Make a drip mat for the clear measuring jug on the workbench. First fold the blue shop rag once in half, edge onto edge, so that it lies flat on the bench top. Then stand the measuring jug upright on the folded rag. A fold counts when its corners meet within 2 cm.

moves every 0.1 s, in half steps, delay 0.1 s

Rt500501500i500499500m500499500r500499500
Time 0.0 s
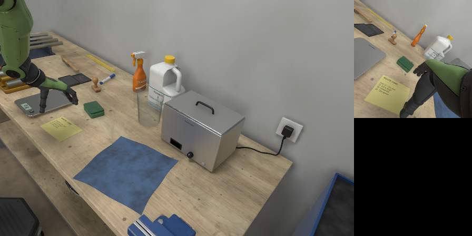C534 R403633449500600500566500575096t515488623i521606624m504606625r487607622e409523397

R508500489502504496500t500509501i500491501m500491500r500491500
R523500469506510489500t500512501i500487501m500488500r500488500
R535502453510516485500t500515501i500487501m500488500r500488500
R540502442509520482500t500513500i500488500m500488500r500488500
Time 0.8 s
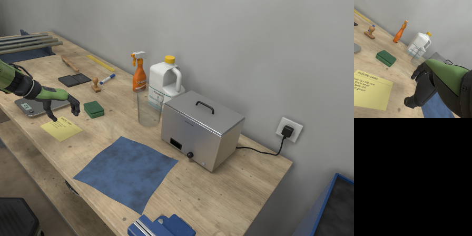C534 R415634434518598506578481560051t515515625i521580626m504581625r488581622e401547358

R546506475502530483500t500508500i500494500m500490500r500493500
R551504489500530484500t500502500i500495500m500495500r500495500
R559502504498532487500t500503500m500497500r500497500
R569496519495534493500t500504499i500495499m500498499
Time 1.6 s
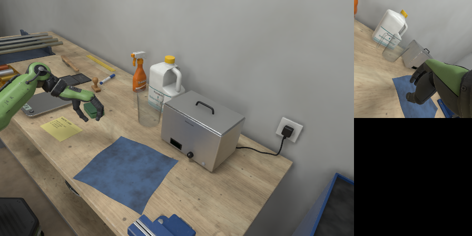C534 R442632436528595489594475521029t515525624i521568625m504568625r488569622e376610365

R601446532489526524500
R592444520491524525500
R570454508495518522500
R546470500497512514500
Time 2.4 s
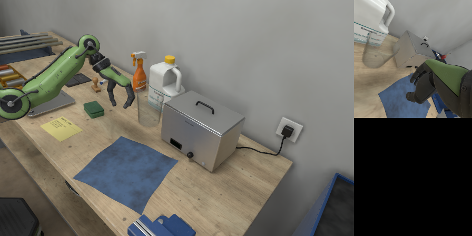C534 R465619442502598478600498502028t515526624i521568625m504568625r488569622e394605403

R500500500
R500508500e500508500
R500520500e500522500
R500536500e502536501
R500546500e500544500
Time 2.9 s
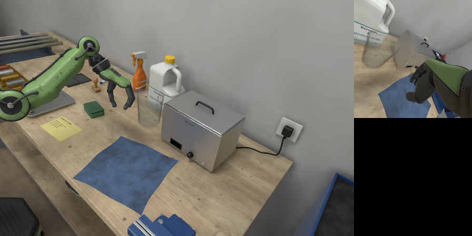C534 R465621442502598478600498502028t515526624i521568625m504568625r488569622e394607403

R500558500e496548498
R500552500e498546499
R500548500e500546500
R499542502e502544501
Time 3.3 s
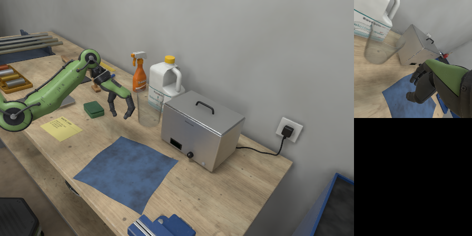C534 R465632442502598478600498502028t515526624i521568625m504568625r488569622e393616402

R499544502e500544500
R500542500e502542501
R500544500e500544500
R500544500e500544500
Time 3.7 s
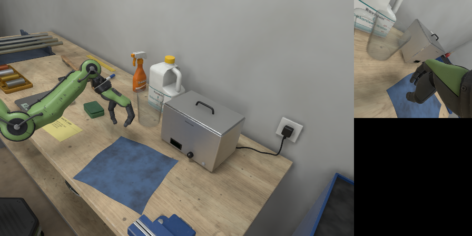C534 R465641442502598479600498502028t515526624i521568625m504568625r488569622e393626402

R499544502e500544500
R500542500e500544500
R500536500e504542502
R500524500e505532503
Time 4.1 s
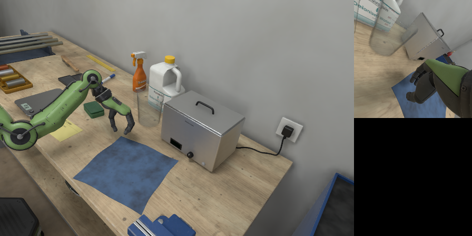C534 R465650442502598479600498502028t515526624i521568625m504568625r488569622e393635402

hold
hold
hold
hold
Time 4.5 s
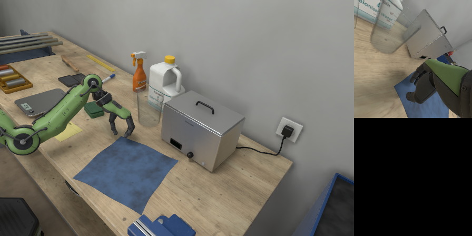C534 R465653442502598478600498502028t515526624i521568625m504568625r488569622e394639403

hold
R502514505502500501500
R502526508
R503534511504500500500
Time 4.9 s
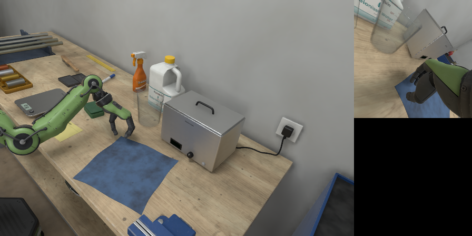C534 R465655442502598479600498502028t515526624i521568625m504568625r488569622e394639403

R503532511
R503528506503500499500
R501522503
R499512502
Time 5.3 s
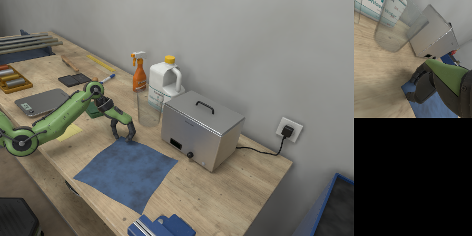C534 R466661444502598481600498502028t515526624i521568625m504568625r488569622e392641403

R499504502500500500500
hold
Rt500499500
Rt500504500i500497500m500496500r500495500
R500506500t500505500i500496500m500495500
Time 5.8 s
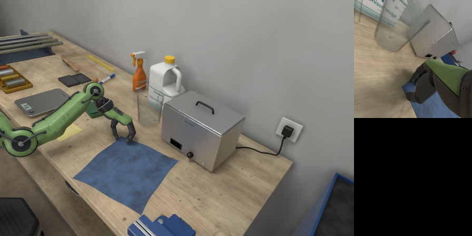C534 R466662444502598482600498502028t515526624i521568625m504568625r488569622e392641403

R503506499i500496500m500495500r500495500
R504506500t500504500i500496500m500495500r500495500
R507506499t500504500i500495500m500495500r500495500
R507506499t501504500m500495500r500494500
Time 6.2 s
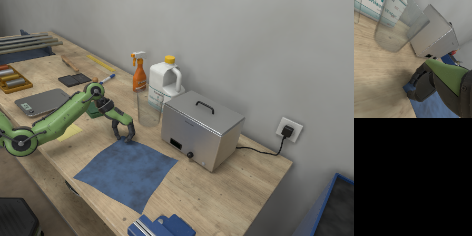C534 R467662444503598482600498502017t514531624i521563625m504561626r488562622e392641403

R504508500t501505500i500496500m500495500r500494500
R504508500t500505500i500496500m500494500r500494500
R504508500t500505500i501496500m500494500r500494500
R507508499t500506500i501495500m500494500r500494500
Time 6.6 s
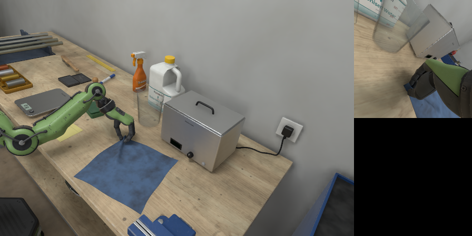C534 R468662444503598482600498502008t515535625i520559625m504556626r488555622e392641404

Rt501506499i500496500m500494499r500494500
R503508499t501506499i500496500m500494499
Rt501507499i500496500
Rt500505500i500495500
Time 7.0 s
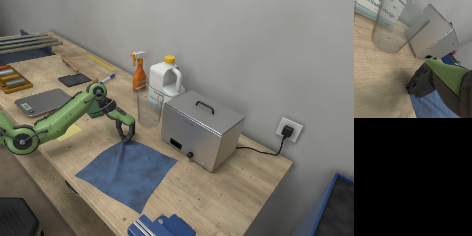C534 R469662444503598482600498502000t515538625i521553625m504550626r487548622e393640404

Rt501507498i500498499
R500508500t501514495i499494497m501494497
Rt502521492i499490495m501493496
Rt503523491i499490495m501492496
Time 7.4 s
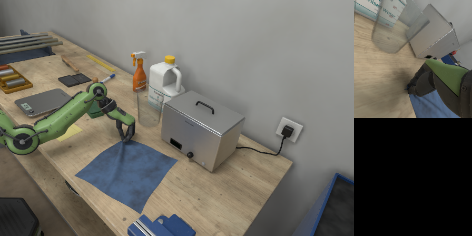C534 R469662444503598482600498502000t514538625i521551626m504549626r487547622e393640404

hold
R503498499500502500500
R512482495504508497500
R523460487508514493500
R539440478513520489500t502518494i500494497m500494497
R552432471515526485500t502513496i500496498m500495497
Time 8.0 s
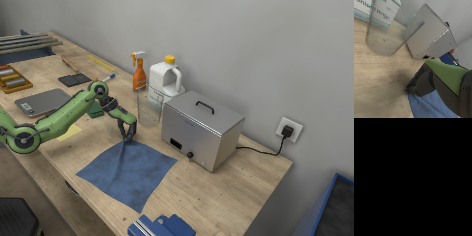C534 R471658443503599485600496497000t514538625i520550625m504549626r487547622e394638404

R566442465518528483500m500495498
R575458461520526484500
R583476460520526484500t502515496
R584492459522524485500t502516495i500495498m501495497
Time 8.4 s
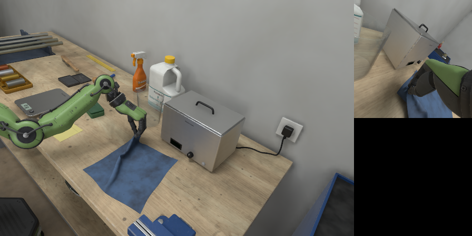C534 R485647437512599495597487477000t514538626i521550625m504548626r487547622e400630403

R584512459525524484500t502518494i500494497
R579530459526522485500t502520493i499493497m501494497
R570550463525520486500t502522492i499491496m501493496
R556560469525516488500t502524492
